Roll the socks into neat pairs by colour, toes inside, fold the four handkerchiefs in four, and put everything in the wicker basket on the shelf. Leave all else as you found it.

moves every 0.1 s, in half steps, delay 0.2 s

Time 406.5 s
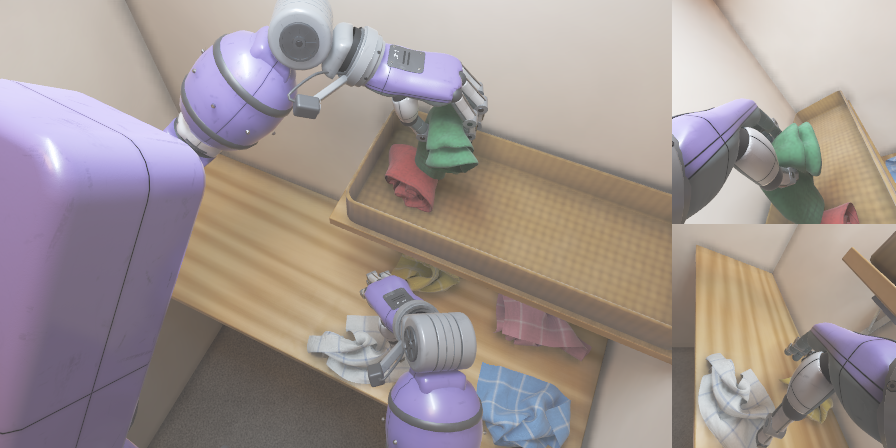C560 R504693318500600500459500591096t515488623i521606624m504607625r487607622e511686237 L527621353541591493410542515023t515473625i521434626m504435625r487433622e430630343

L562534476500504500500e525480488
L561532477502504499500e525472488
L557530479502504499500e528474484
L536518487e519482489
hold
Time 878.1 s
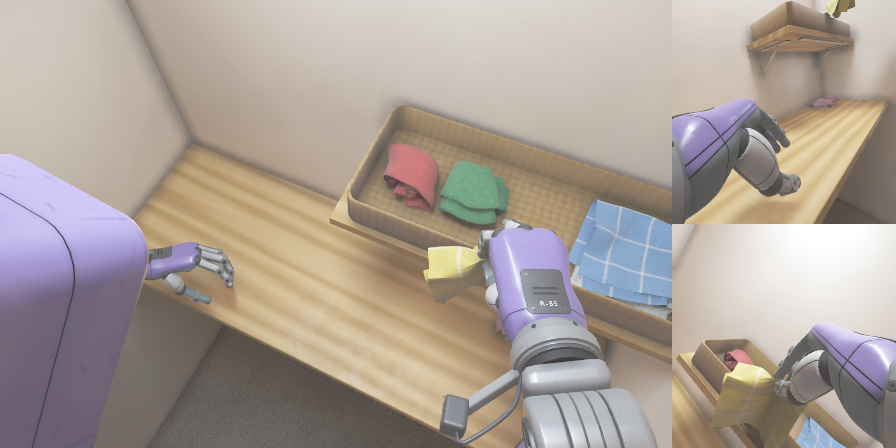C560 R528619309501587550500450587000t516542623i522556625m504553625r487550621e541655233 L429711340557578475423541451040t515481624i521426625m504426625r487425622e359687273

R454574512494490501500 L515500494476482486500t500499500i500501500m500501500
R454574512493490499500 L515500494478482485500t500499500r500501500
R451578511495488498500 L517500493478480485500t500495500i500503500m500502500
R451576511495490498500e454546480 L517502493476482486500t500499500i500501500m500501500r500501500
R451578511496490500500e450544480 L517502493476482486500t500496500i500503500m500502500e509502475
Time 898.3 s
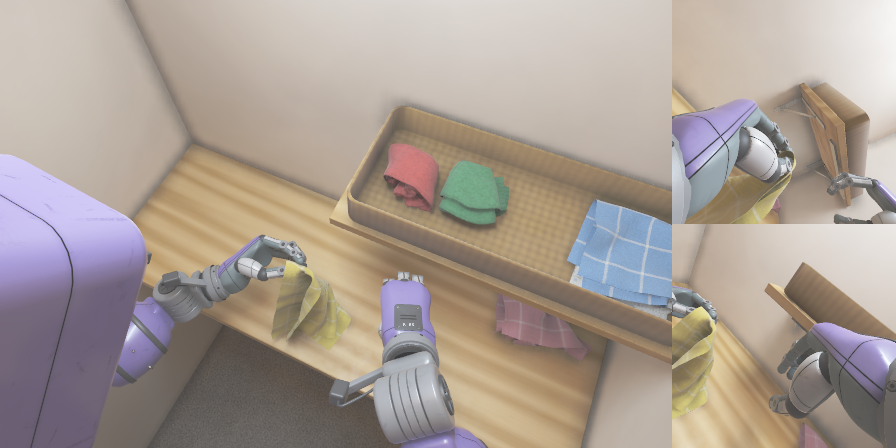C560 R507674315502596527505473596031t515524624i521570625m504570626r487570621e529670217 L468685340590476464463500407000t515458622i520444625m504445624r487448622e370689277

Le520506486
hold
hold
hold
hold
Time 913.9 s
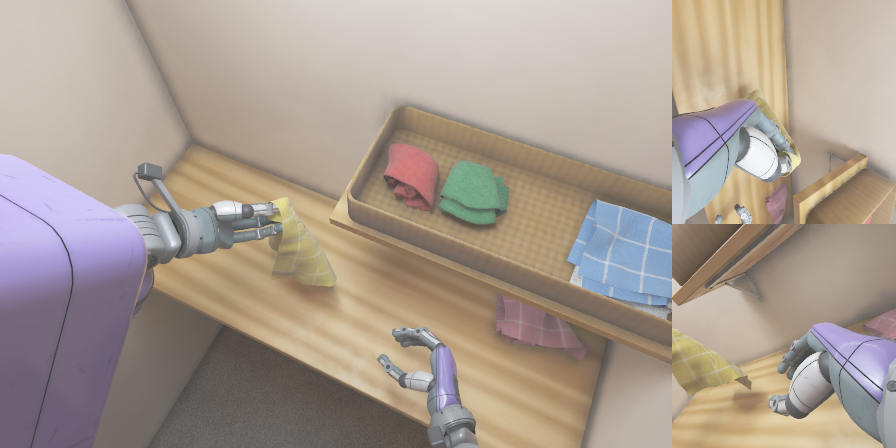C560 R508701310424541550555499584031t515524624i521570625m504570626r487571621e489689205 L464658351595515527526414456000t516457623i521444625m504446624r487449622e379682302

L498498501534508515500
L499498503534508515500
L497498504531508515500
L497498504533508514500
L497496502534508515500
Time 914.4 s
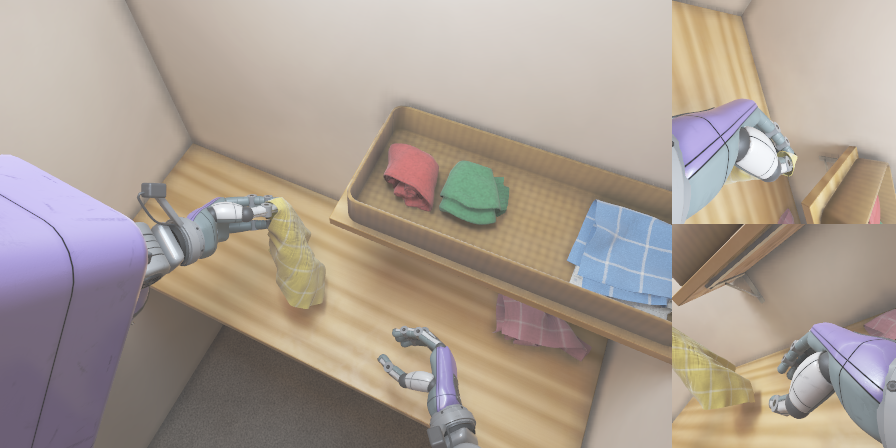C560 R508701310424541550555499584031t515524624i521570625m504570626r487571621e489690205 L463658352595520524532437429000t516457623i521444625m504445624r487449622e371680304

L498496501534506515500e476488507
L499496503531506515500
L499498503533508514500
L497498502533508514500
L497498502532508516500
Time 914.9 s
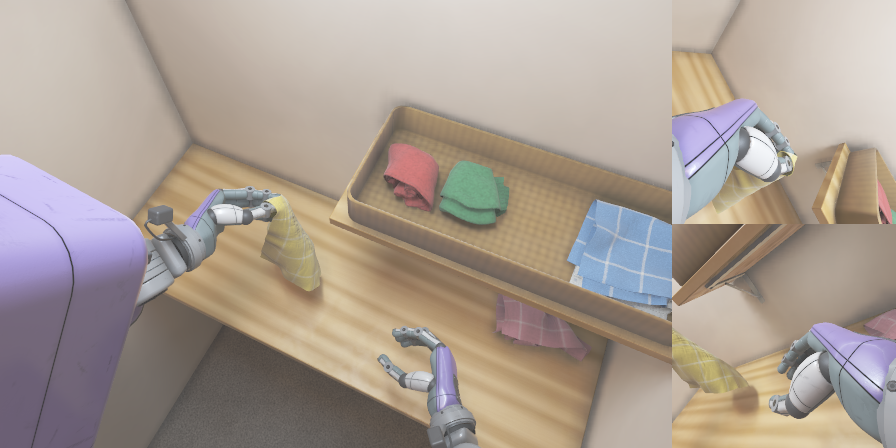C560 R508701310424541550555499584031t515524624i521570625m504570626r487571621e489690205 L463657352593525525533462414000t515457623i521444625m504445624r487449622e366677305

L498496501532508516500
L499496503534508515500
L499498503531506515500
L499498503525500520500e498492513
L501496502520492528500
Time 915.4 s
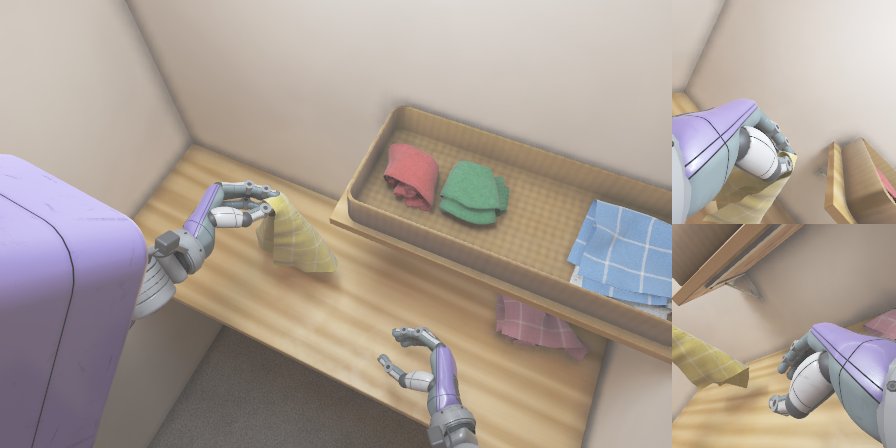C560 R508701310424541550555499584031t515524624i521570625m504570626r487571621e489690205 L462656353591531527530494405000t515457623i521444625m504445624r487449622e361675305

L501496502518488531500
L503494501517486534500
L503496501516486532500
L504496500516486532500e542494522
L504498500516488532500
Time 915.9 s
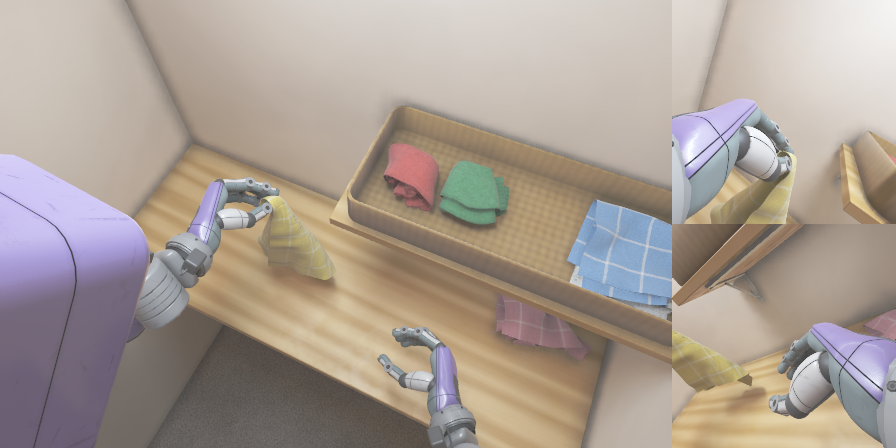C560 R508701310424541550555499584031t515524624i521570625m504570626r487571621e489690205 L462656354579547540535519408000t515457623i521444625m504445624r487449622e365675308

L504498503516488532500
L504500503517486534500
L503498501517486534500
L504498500516486532500
L504500503516488532500
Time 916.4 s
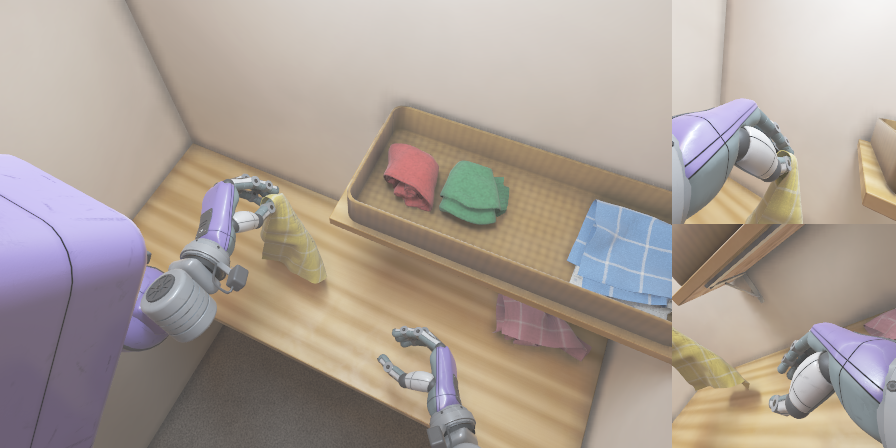C560 R508701310424541550555499584031t515524624i521570625m504570626r487571621e489689205 L462656355557560556537542417000t515457623i521444625m504445624r487449622e376674313

L505500502516488532500
L505500502517488534500e537506497
L505500502516486532500e536514487
L503502501516486532500e533516481
L503500501518486531500e531514482
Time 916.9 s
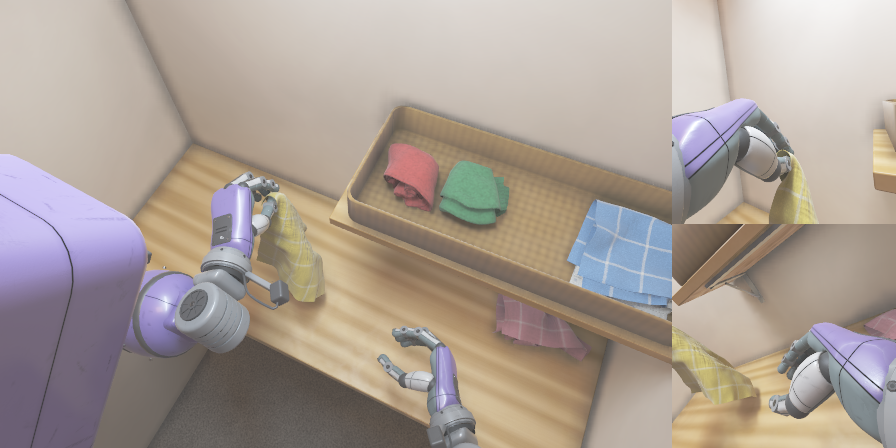C560 R508701310424541550555499584031t515524624i521570625m504570626r487571621e489690205 L462656356529564571529565430000t515457623i521444625m504445624r487449622e387674314

L504502503517488534500e529516482
L505502502517488534500e526514481
L504502503516488532500e523512480
L504502503518488531500e520512479
L504502503517488530500e519512480
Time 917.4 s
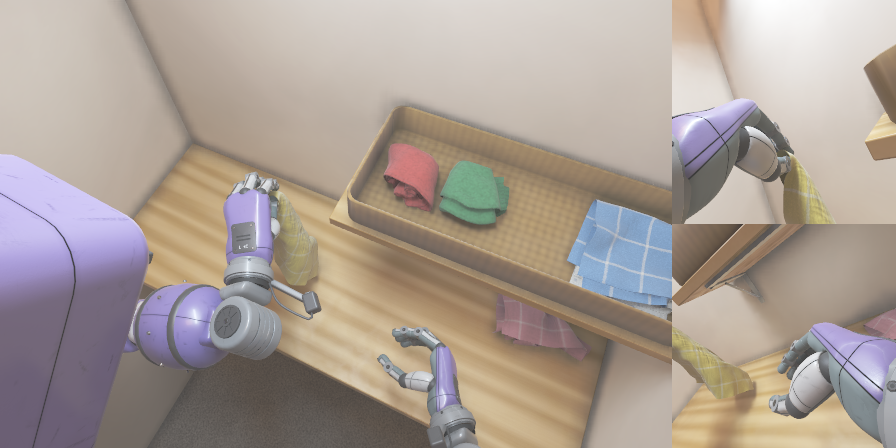C560 R508701310424541550555499584031t515524624i521570625m504570626r487571621e489690205 L462656356505558581516580442000t515457623i521444625m504445624r487449622e393677311

L503502501511492519500
hold
hold
hold
hold
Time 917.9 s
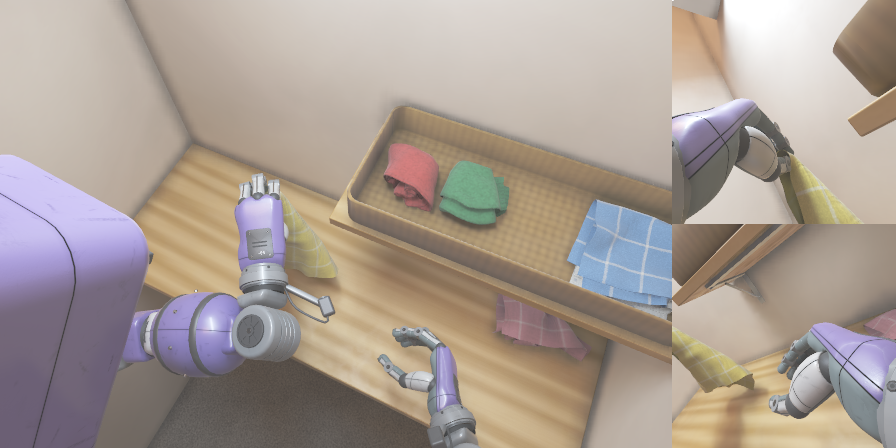C560 R508701310424541550555499584031t515524624i521570625m504570626r487571621e489690205 L462656357490550586506587451000t515457623i521444625m504445624r487449622e397679307

hold
hold
hold
hold
hold
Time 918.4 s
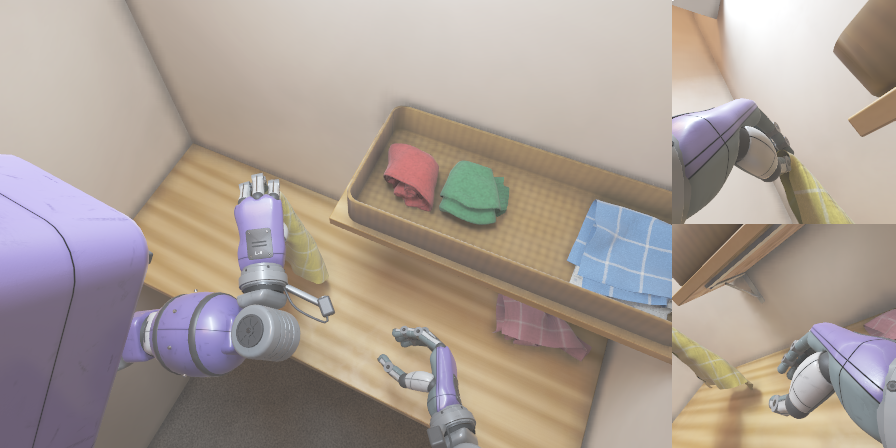C560 R508701310424541550555499584031t515524624i521570625m504570626r487571621e489690205 L462656357490550586506587451000t515457623i521444625m504445624r487449622e396679307

hold
hold
hold
hold
hold
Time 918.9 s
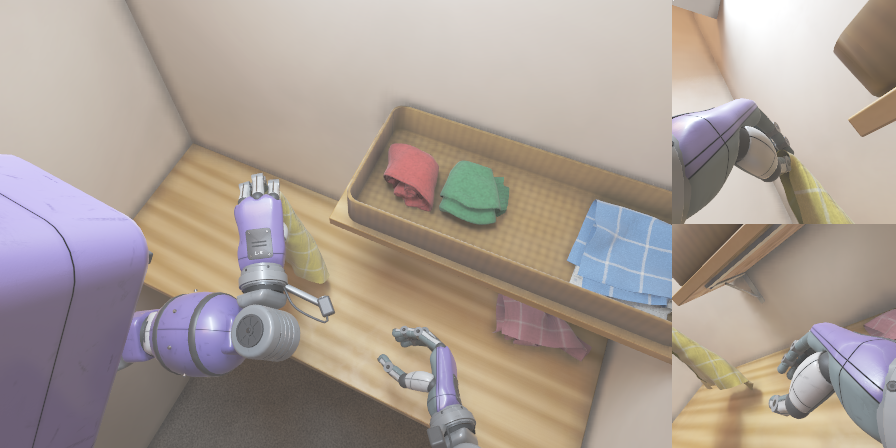C560 R508701310424541550555499584031t515524624i521570625m504570626r487571621e489690205 L462656357490550586506587451000t515457623i521444625m504445624r487449622e396679307

hold
hold
hold
hold
hold
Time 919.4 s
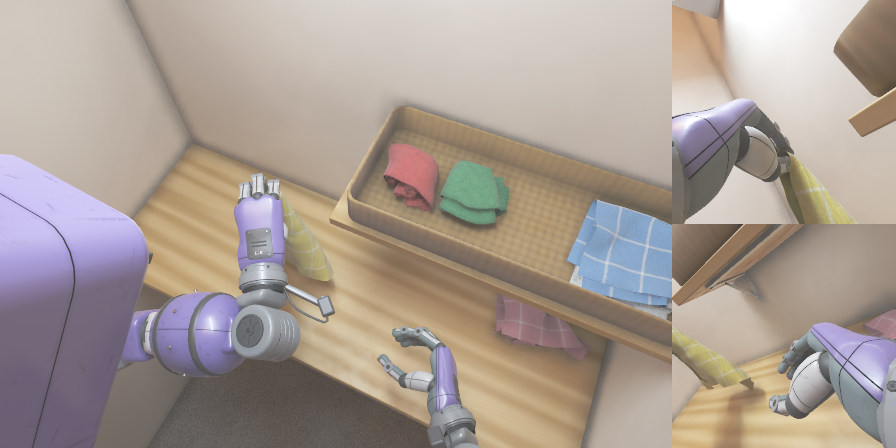C560 R508701310424541550555499584031t515524624i521570625m504570626r487571621e489690205 L462656357490550586506587451000t515457623i521444625m504445624r487449622e396679307

hold
hold
hold
hold
hold
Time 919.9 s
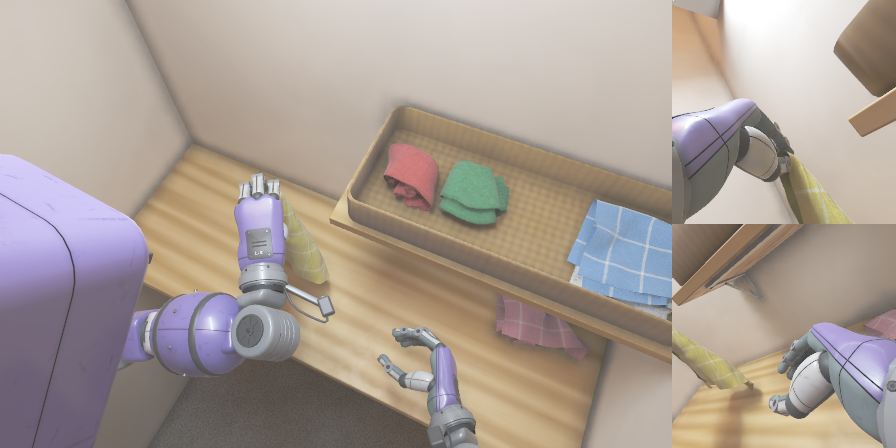C560 R508701310424541550555499584031t515524624i521570625m504570626r487571621e489690205 L462656357490550586506587450000t515457623i521444625m504445624r487449622e396679307

hold
hold
hold
hold
hold
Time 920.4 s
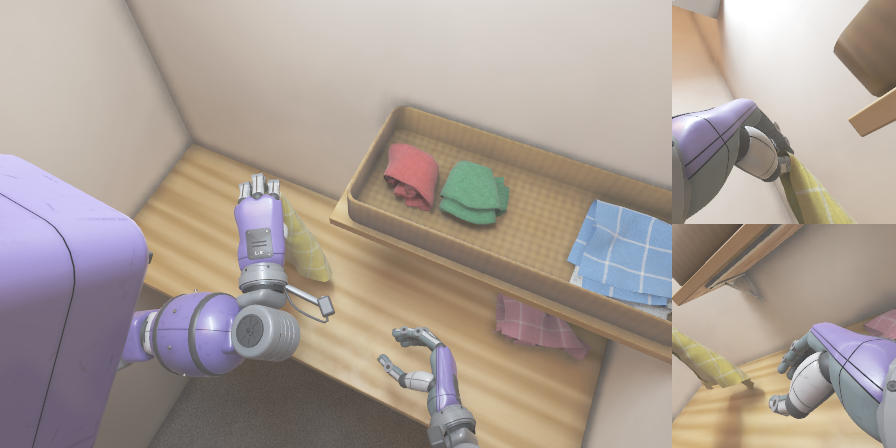C560 R508701310424541550555499584031t515524624i521570625m504570626r487571621e489690205 L462656357490550586506587450000t515457623i521444625m504445624r487449622e396679307

hold
hold
hold
hold
hold
hold
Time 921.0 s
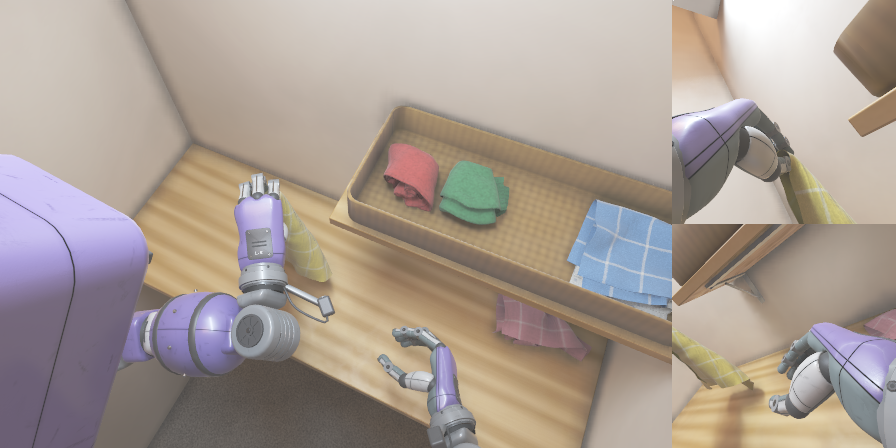C560 R508701310424541550555499584031t515524624i521570625m504570626r487571621e489690205 L462656357490550586506587450000t515457623i521444625m504445624r487449622e396679307

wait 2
R478504510503506505500e482502496 L508500493498498501500
R453510519508512509500m500499500r500499500e472500486 L515500487496498500500
R440514524510514510500t500501500i500499500e471498477 L517498481493498499500
R440514524511514512500i500501500e477496476 L517498481493498499500
R442512523510514513500t501505500i500498500m500499500e482496480 L515500482495498498500
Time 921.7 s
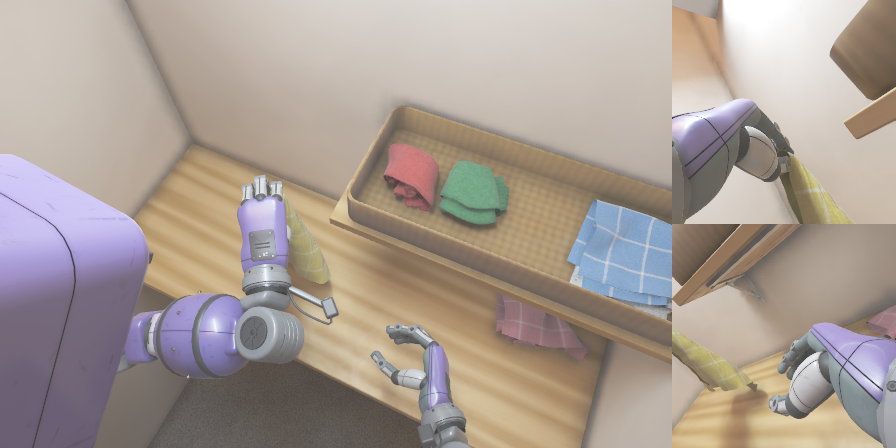C560 R502702312425536555559499581031t515524624i521570625m504570626r487570621e485690202 L464656355489551585506586449000t515457623i521444625m504445624r487449622e400679306

R442512523510516513500t500501500i500499500e484498484 L518500483495498498500
R442512523510516510500t501504499i500497499m500498499e486498487 L515500482495496498500
R440512524510514510500t500499500i500501500m500499500r500499500e487500493 L517498481496496500500
R441512526510514510500i500500501e491500500 L518498483496498500500e528502480
R443514525509514511500i500500501e490502506 L518502483493498499500e526508474
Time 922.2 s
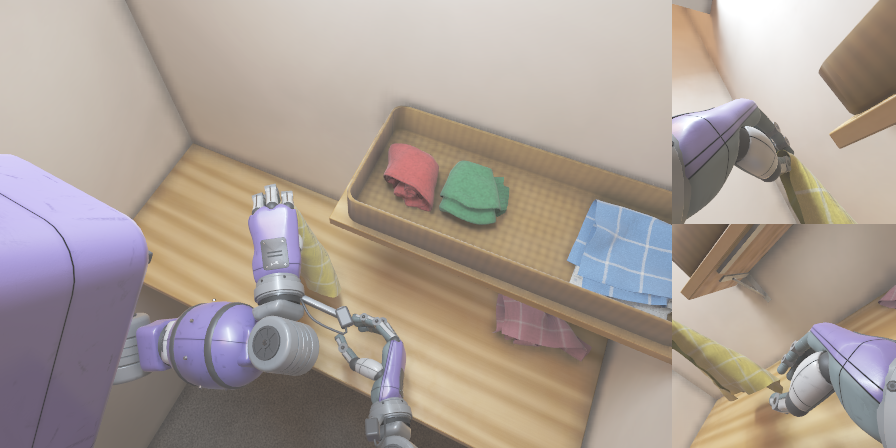C560 R489704318429525566568499573027t515527624i521568625m504568625r487570621e481689199 L467656351488556582508583445000t515457623i521444625m504445624r487449622e405679304

R443514525510514510500t500503500i500498500m500499500e464506513 L517500481493498499500e527508471
R446512521510514510500t500500501i500499500m501500500 L514498483495498498500e525506475
R462508514507510508500 L508500491e515504482
Rt500498500m500501500 L503500496
hold
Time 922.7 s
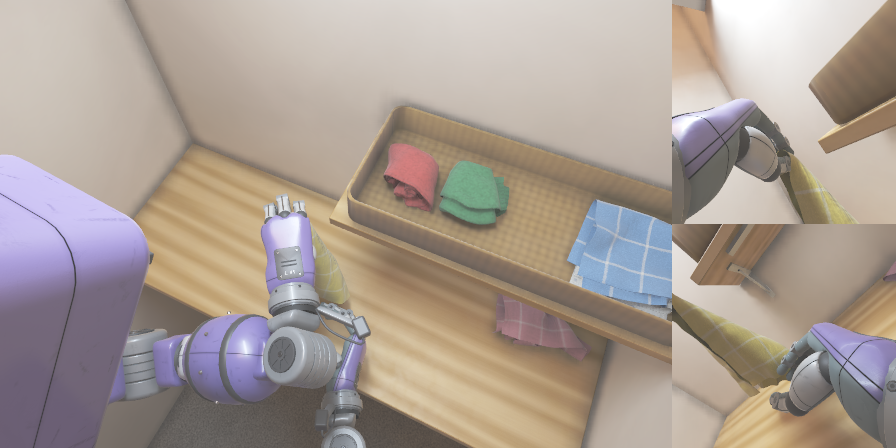C560 R475707325436512576577499564025t515528624i521568625m504567625r487569621e473690201 L472656346487560579510580441000t515457623i521444625m504445624r487449622e412680298

hold
R500500500
hold
R498500501
hold
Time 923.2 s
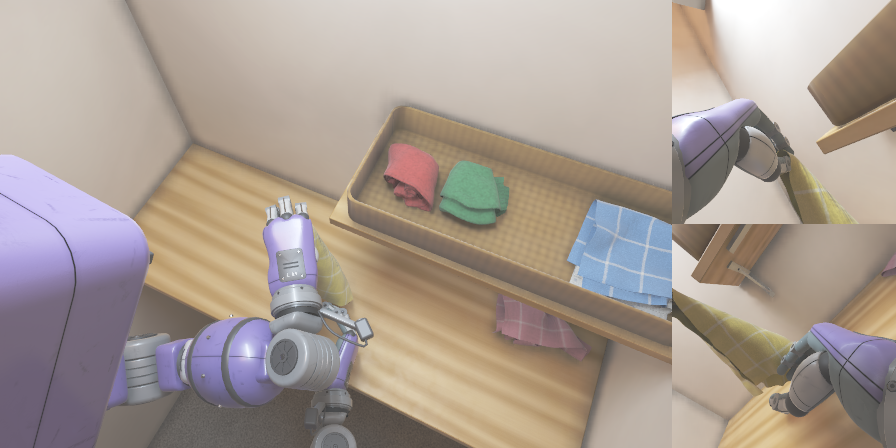C560 R473707326438510578578500563027t515526624i521568626m504568625r487569621e469690202 L472656346487560579510580441000t515457623i521444625m504445624r487449622e413681297

hold
hold
hold
hold
hold
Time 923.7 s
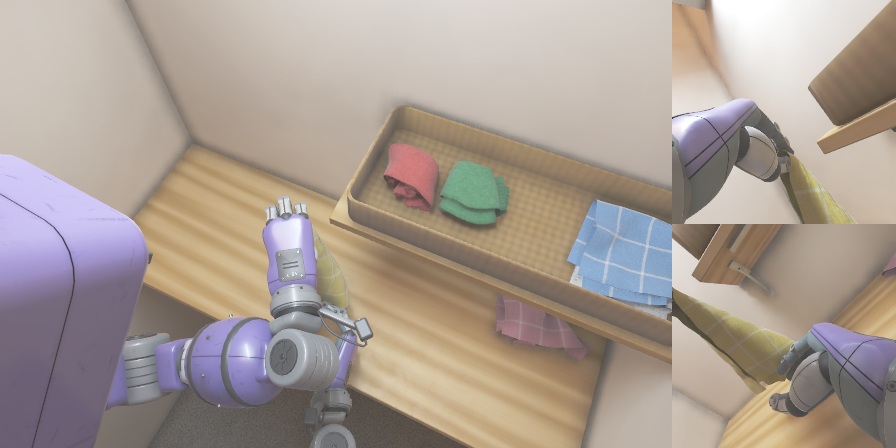C560 R473707326438510578578500563027t515526624i521568626m504568625r487569621e468690202 L472656346487560579510580441000t515457623i521444625m504445624r487449622e413680297

hold
hold
hold
hold
hold
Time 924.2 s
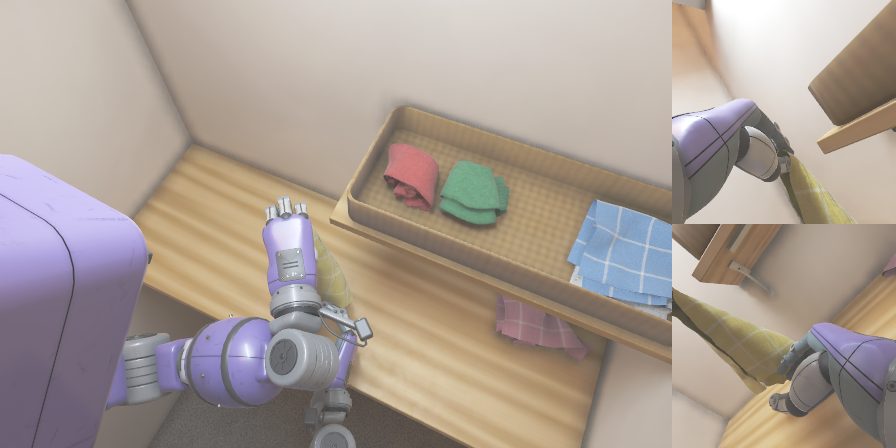C560 R473707326438510578578500563027t515526624i521568626m504568625r487569621e469690202 L472656346487560579510580441000t515457623i521444625m504445624r487449622e413680297

R493500516e518504511
R486502533e530508525
R484502546e530508536
R485502543e519506538
R487498535e515504531
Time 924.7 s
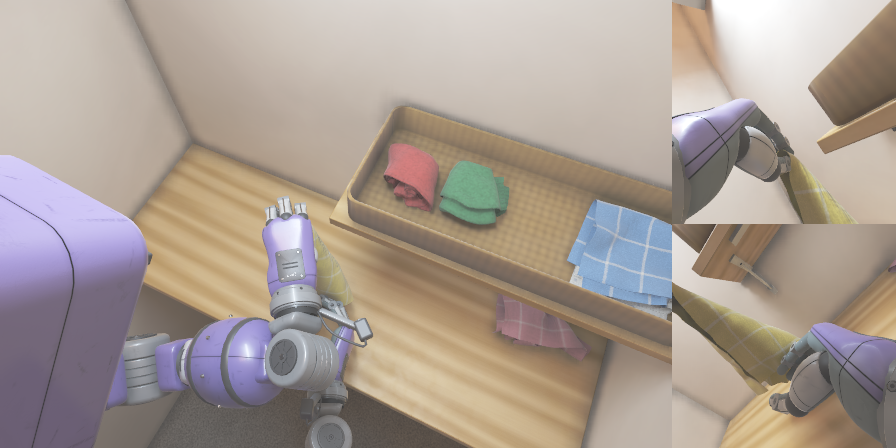C560 R471707330438510577578500563027t515526624i521568626m504568625r487569621e471691205 L472656346487560579510580441000t515457623i521444625m504445624r487449622e413681297

R490500526e520504523
R491500521e522504519
R494498522e521502520
R494500522
R493498520
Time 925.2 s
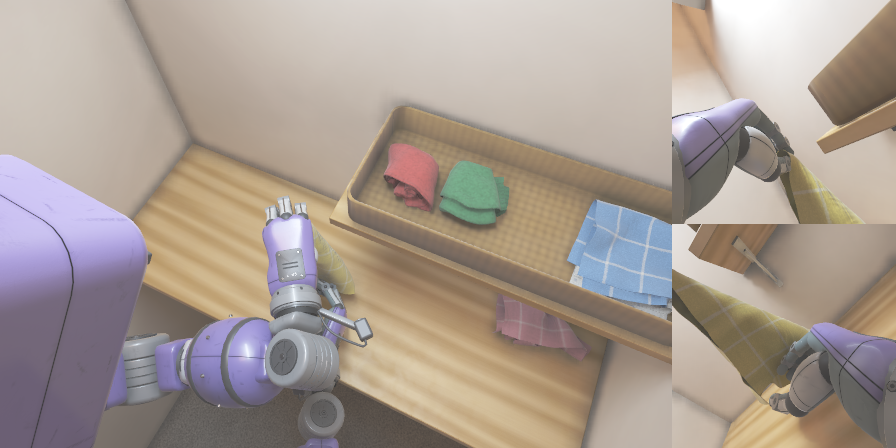C560 R468707339438510578578500563027t515526624i521568626m504568625r487569621e477692213 L472656346487560579510580441000t515457623i521444625m504445624r487449622e413680297

R493500513
hold
hold
hold
hold
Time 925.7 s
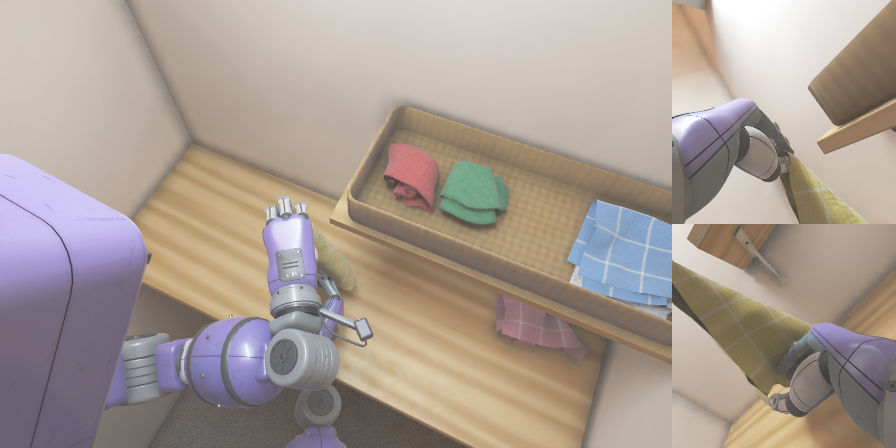C560 R467707342438510578578500563027t515526624i521568626m504568625r487569621e477692216 L472656346487560579510580441000t515457623i521444625m504445624r487449622e413680297

hold
hold
hold
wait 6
R499504503506502490500t500501500i500499500m500499500r500499500e430500507
R502504503515506478500t500502500i500498500m500497500r500498500e385496519
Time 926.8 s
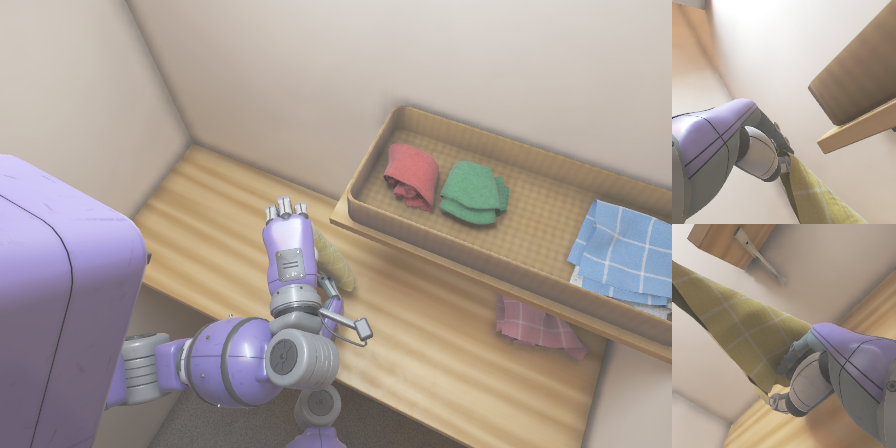C560 R467707341438510578578500563027t515526624i521568626m504568625r487569621e477692216 L472656346487560579510580441000t515457623i521444625m504445624r487449622e413680297

R501504502521508472500t500504499i500496499m500498499r500493500e401492524
R497498499500500500500t500501500i500499500m500499500r500499500 L500500500
R500500500500500500500t500503500i500497500m500499500r500495500
Rt501506499i500496499m500498500r500496500
Rt501508498i500494498m500497499
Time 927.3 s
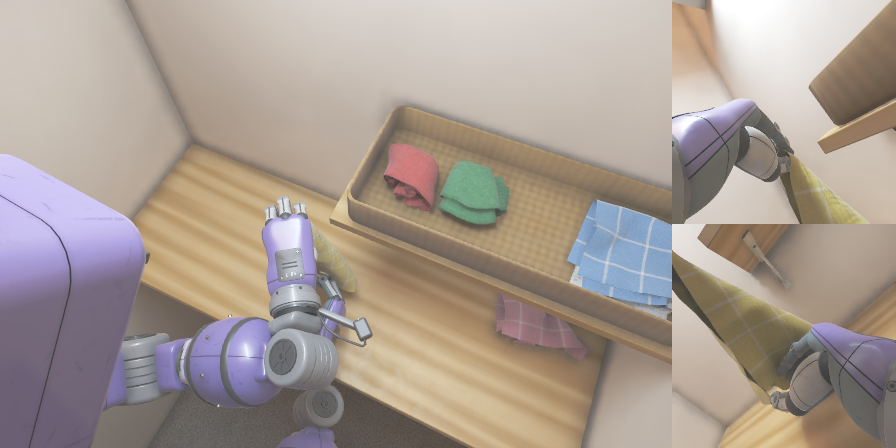C560 R468708342440512579578492561022t515528624i521565625m504566625r487565621e468692217 L472656346487560579510580441000t515457623i521444625m504445624r487449622e413681297

Rt500507498i500495498m500497499r500496500
Rt499494501i500505501m500502500r500503500
Rt499492502r500507500
hold
hold
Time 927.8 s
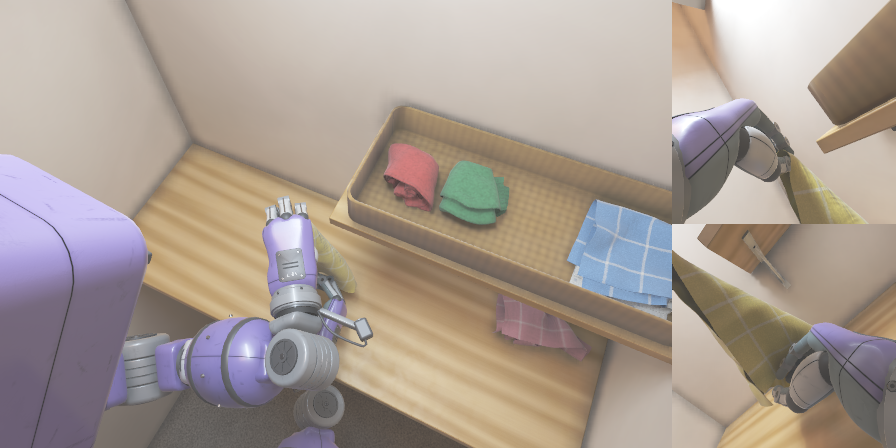C560 R468708342439512579578492562012t516535622i521560624m504563624r487560621e468692217 L472656346487560579510580441000t515457623i521444625m504445624r487449622e413681297

hold
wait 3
R500500509502498499500t500498500i500502500m500502500r500502500
R504500516503496496500e510502517
R505498525503494494500e513502527
R506502522502494492500t500498500i500502500m500502500r500502500e513502523
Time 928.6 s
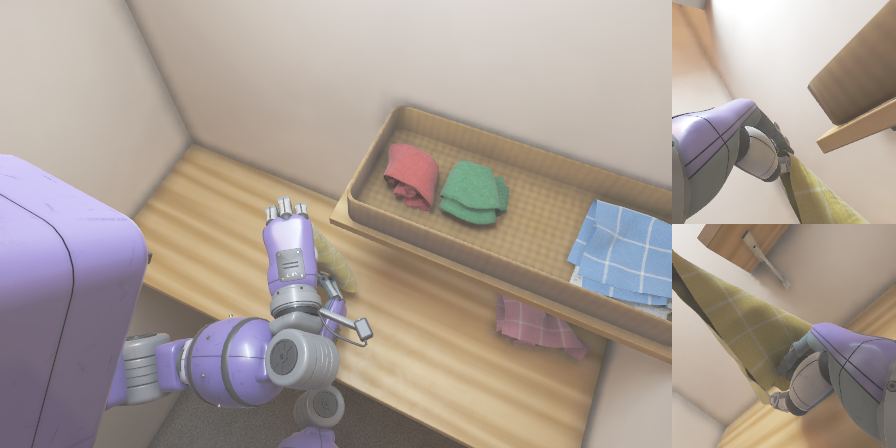C560 R468708342439513578578491562024t515527624i521566625m504567625r487567621e468692217 L472656346487560579510580441000t515457623i521444625m504445624r487449622e413681297

R501500518t500498500i500502500e508500518
R495500512t500497500i500503500m500502500r500502500e506500510
R492498509m500502500r500502500e504500507
R491500508500500500500t500497500i500502500m500503500r500502500e501500506
R492500509t500497500i500502500r500503500e502500508
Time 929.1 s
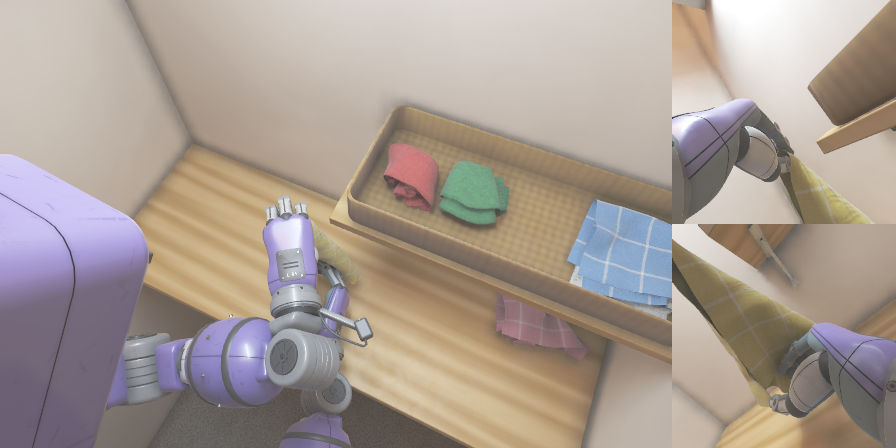C560 R468708347437514576575487565030t515524624i521570625m504570625r487570622e470693223 L472656346487560579510580441000t515457623i521444625m504445624r487449622e413680297

R492500509e502500508
R494500506
hold
hold
R500500500
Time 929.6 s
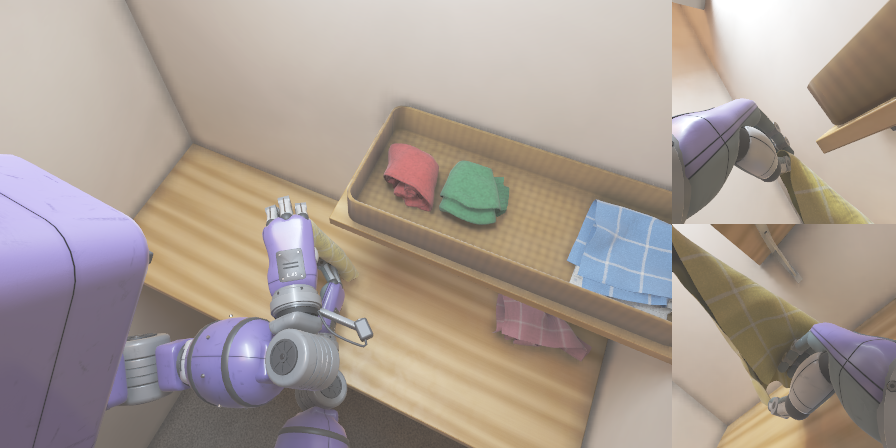C560 R466708349437513576575487565037t514521624i521572625m504573625r487574622e471693224 L472656346487560579510580441000t515457623i521444625m504445624r487449622e413681297

hold
hold
hold
hold
hold
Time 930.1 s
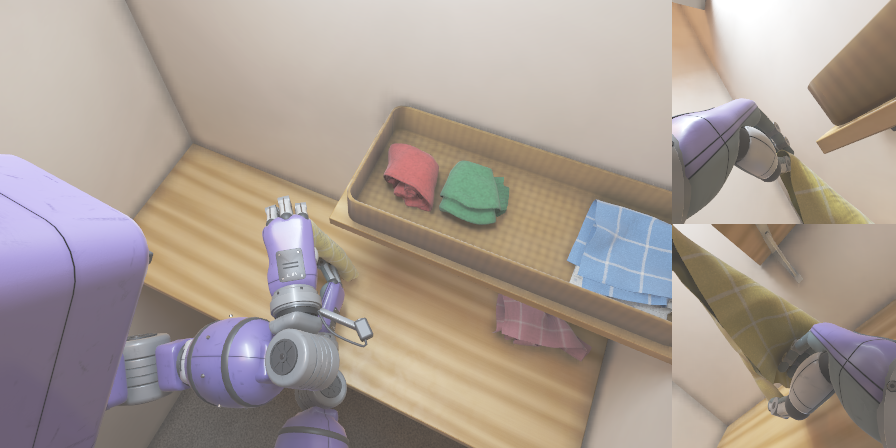C560 R466708349437514576575487565037t514521624i521573625m504573625r487574622e471693224 L472656346487560579510580441000t515457623i521444625m504445624r487449622e413681297

hold
hold
hold
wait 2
R494500506497498504500
R489502509496496505500
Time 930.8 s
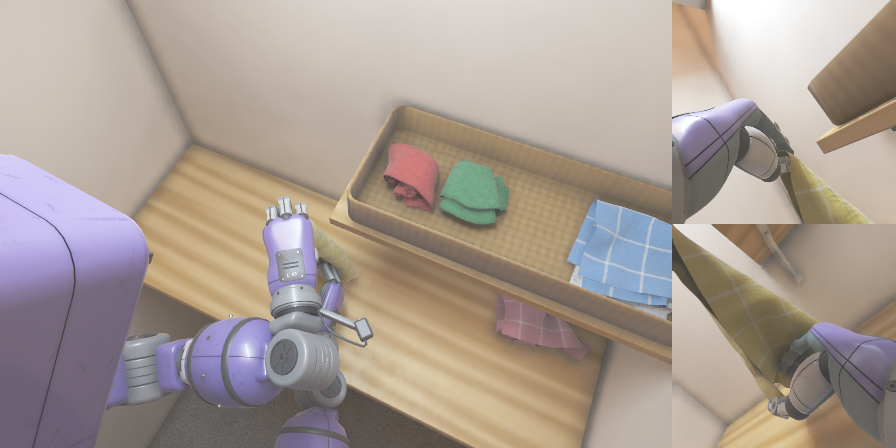C560 R466708349437514576575487565037t514521624i521573625m504573625r487574622e471693224 L472656346487560579510580441000t515457623i521444625m504445624r487449622e413681297

R487502510494494506500
R487502510494494506500t501501500r501499500
R487500510496496505500
R485498511i500499500r500498500
R484498509t500505499i500497499m500499500r500494500
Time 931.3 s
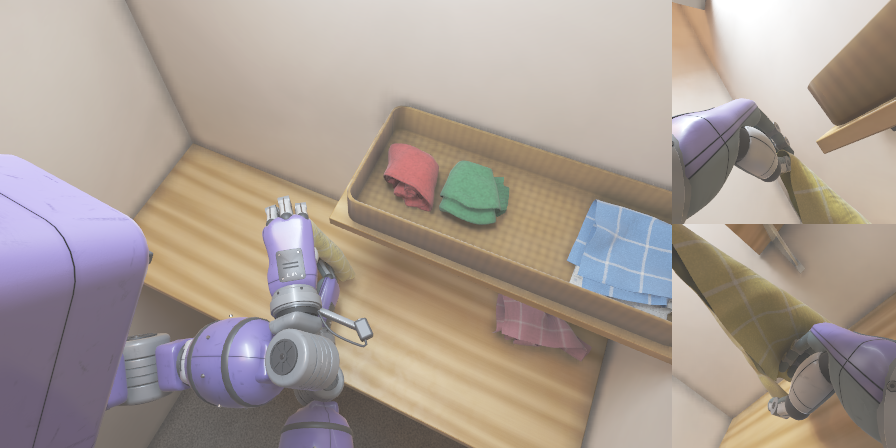C560 R463708351433514573573493568036t515521624i521573625m504573625r488573622e478693227 L472656346487560579510580441000t515457623i521444625m504445624r487449622e413681297

R484500509t500501500i500499500r500499500
R491500505t500504500i500498500r500496500
R497500502t500498500i500501500r500503500
Rt500499500r500502500
Ri500501500
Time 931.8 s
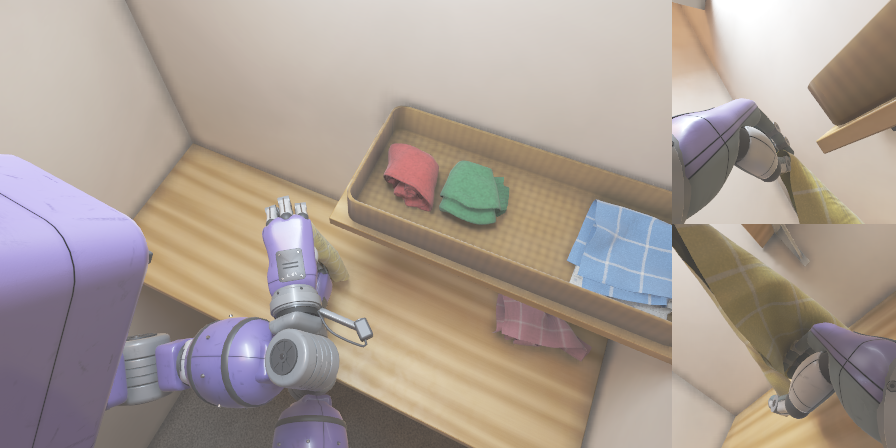C560 R460708353433514573573493568032t515524624i521570625m504572625r488569622e476693228 L472656346487560579510580441000t515457623i521444625m504445624r487449622e413681297

hold
hold
hold
hold
hold
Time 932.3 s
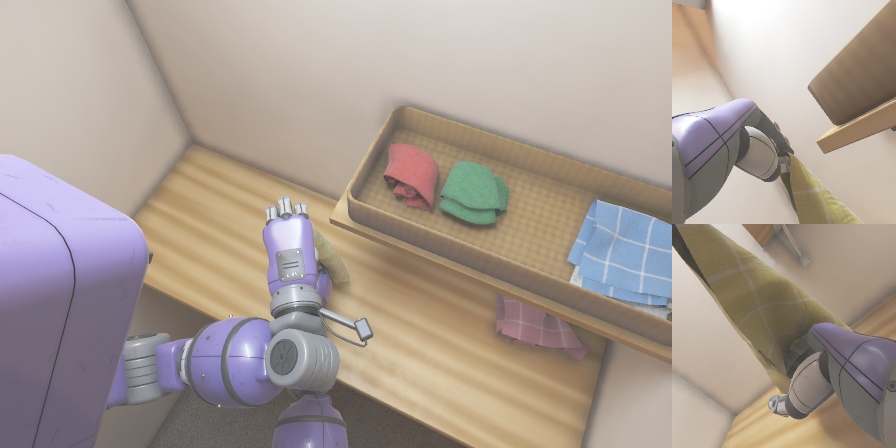C560 R460708353433514573573493568034t515523624i521572625m504572625r488572622e476693228 L472656346487560579510580441000t515457623i521444625m504445624r487449622e413681297

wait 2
R499498498498498501500i500499500m500499500r500496500
R498496497497496504500t500504500i500498500r500495500
R498494497497496504500t500501500m500499500r500498500
R497496495496496505500t500506500i500494500m500493500r500495500
R497496495t500503500i500496500m500490500r500495500
R500496496t500506500i500494500m500489500r500492500
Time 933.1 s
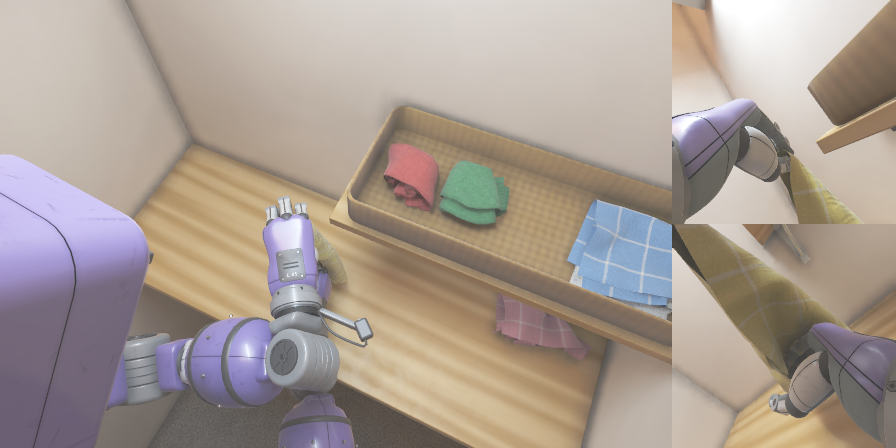C560 R459707352431514571572495570030t515525624i521570625m504571625r488568622e481692228 L472656346487560579510580441000t515457623i521444625m504445624r487449622e413681297

R498496497t500509500i500493500m500495500
R498496497i500495500m500495500r500495500
Rt500503500i500495500r500496500
R499500498t500503500i500496500
Rt500504499i500496499r500495500
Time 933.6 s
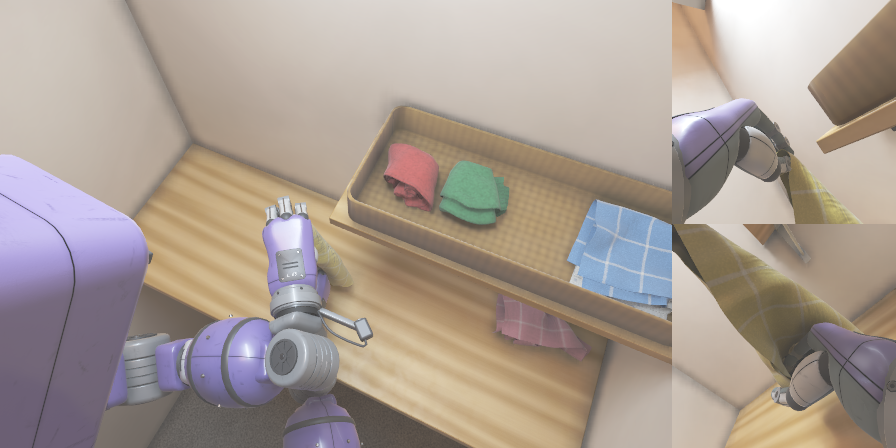C560 R459706351431514571571497570010t515535624i521561625m504559625r488559622e486692227 L472656346487560579510580441000t515457623i521444625m504445624r487449622e413681297

Rt501511497i500494498m500498499
Rt501515495i500492497m500496498r500496500
hold
Rr500498500
Ri499494498m500498500
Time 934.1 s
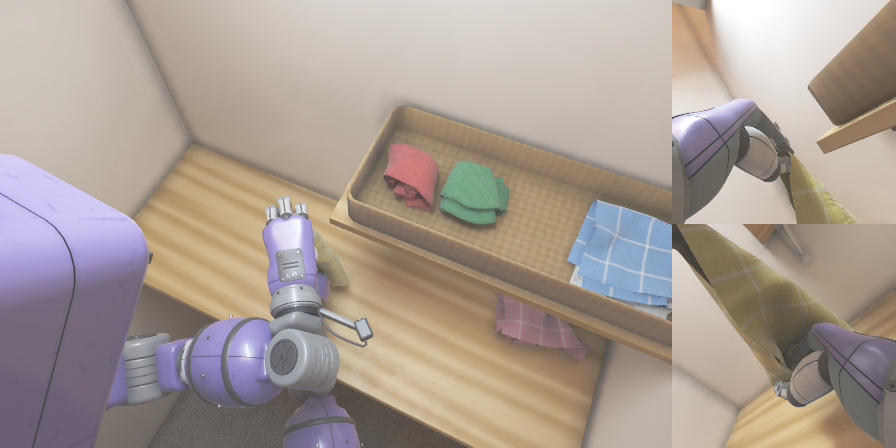C560 R459706351431514571571497570000t516543622i521555624m504554624r488553622e486692227 L472656346487560579510580441000t515457623i521444625m504445624r487449622e413681297

Ri499493498
Rr500499500
R501498497t501509497
R504498491500496500500i500493498m500498500r500499500
R509498483498492501500r500499500
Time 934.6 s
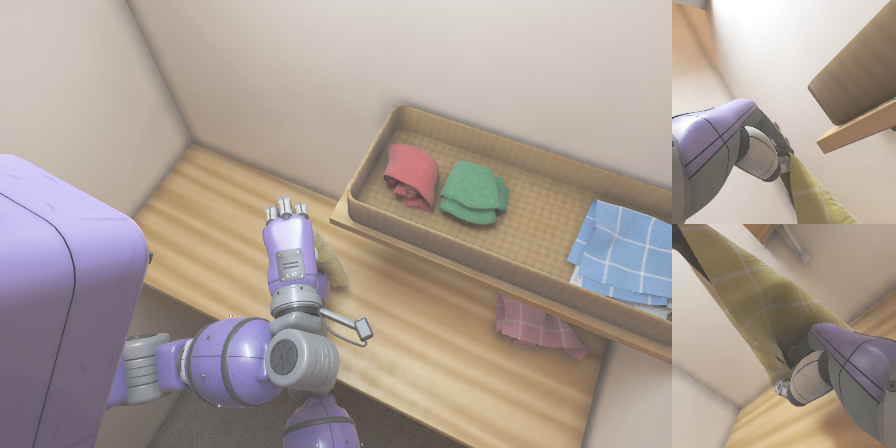C560 R459706351431514571571497570000t515543622i521555625m504553624r488552622e486692227 L472656346487560579510580441000t515457623i521444625m504445624r487449622e413681297

R512496480496490500500i500492497r500499500
R511496478496490500500t501510496m501497499r500498500
R511496478497490502500i499492497
R511498478498492501500
R506498485498494501500
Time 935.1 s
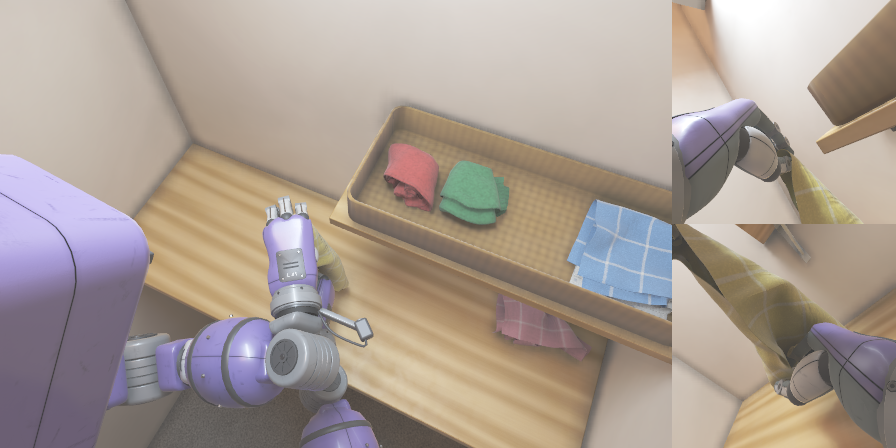C560 R461706346426515565566499575000t516543622i521555625m504552624r488550622e497689226 L472656346487560579510580441000t515457623i521444625m504445624r487449622e413681297

hold
hold
hold
hold
hold
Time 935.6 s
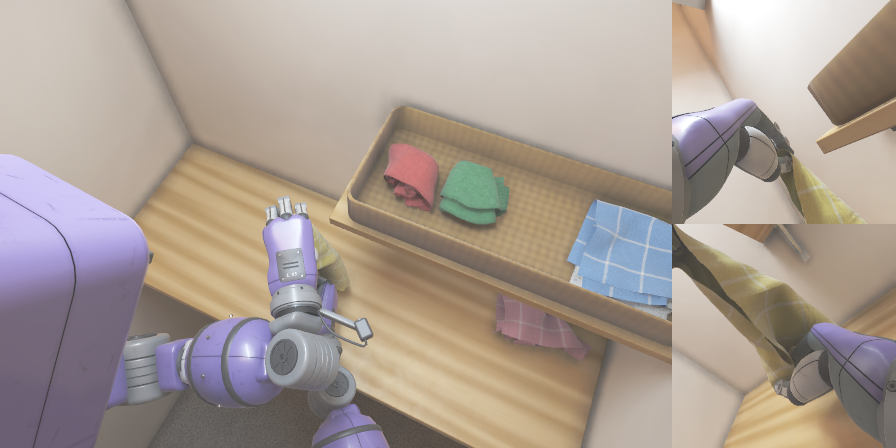C560 R462705343424515563563500577000t515543622i521555625m505552624r488549622e503688224 L472656346487560579510580441000t515457623i521444625m504445624r487449622e413681297

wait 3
R505498497501498502500
R509498495502494503500
R512498493502492503500
R512498493504492503500
R510498494505492504500
R510498494505492504500
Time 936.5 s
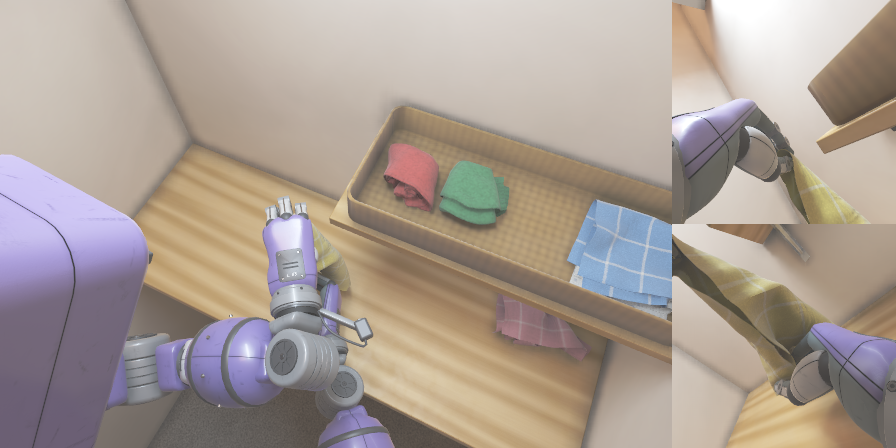C560 R464705342420512559560500580000t515543622i521555625m505552624r488549622e503688223 L472656346487560579510580441000t515457623i521444625m504445624r487449622e413681297

R510496494504494503500
R510498494502494503500
R510498494502494503500
R510498494504492503500
R510496494504492503500
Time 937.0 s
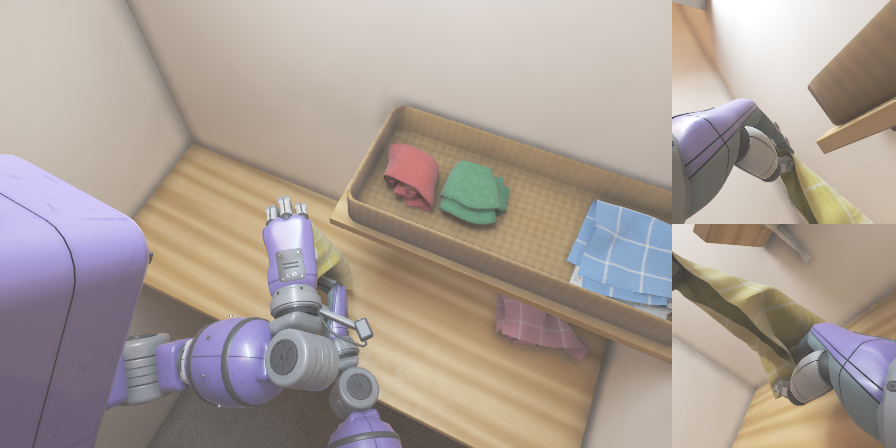C560 R466704341417508555555500583000t515544622i521555625m505552624r488549622e502688222 L472656346487560579510580441000t515457623i521444625m504445624r487449622e413681297

R510496494505492504500
R512496493504492503500
R510498494504492503500
R511498496504492503500
R509498495502494503500
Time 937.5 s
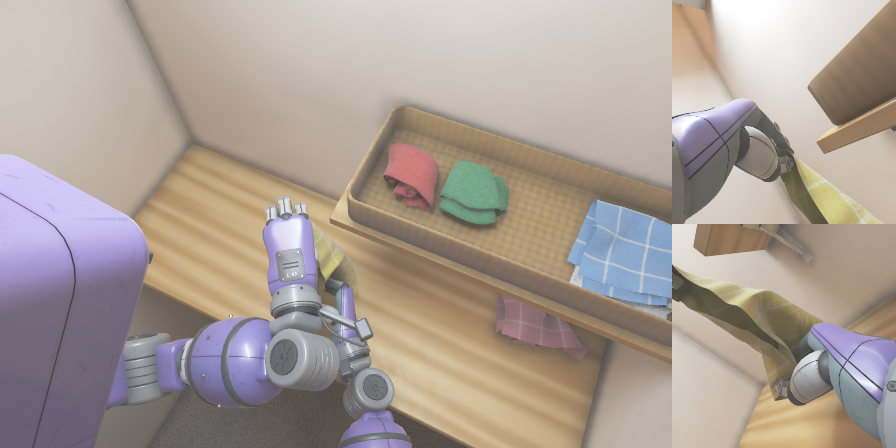C560 R468703339413505549549498587000t515544622i521555625m505552624r488549622e502688222 L472656346487560579510580441000t515457623i521444625m504445624r487449622e413681297

R507498496501496502500
hold
hold
hold
hold
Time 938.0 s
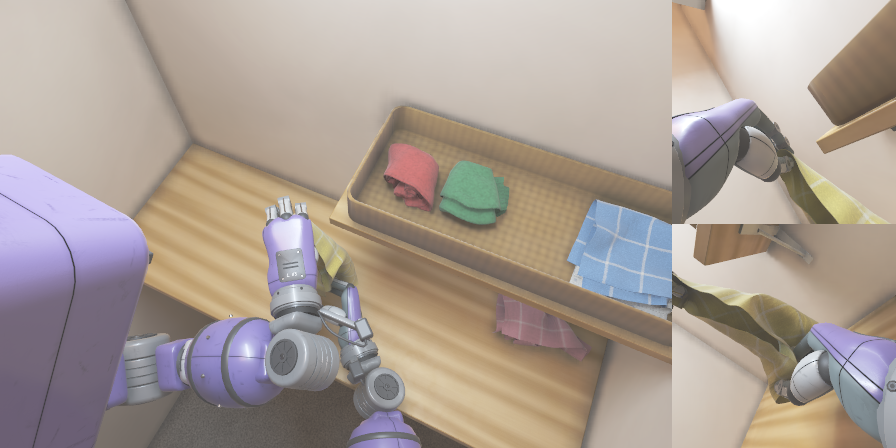C560 R470702338411502546546498589000t515544622i521555625m505552624r488549622e503688222 L472656346487560579510580441000t515457623i521444625m504445624r487449622e413681297

hold
hold
hold
R498500501e484504500
Re467510498
Re453514499
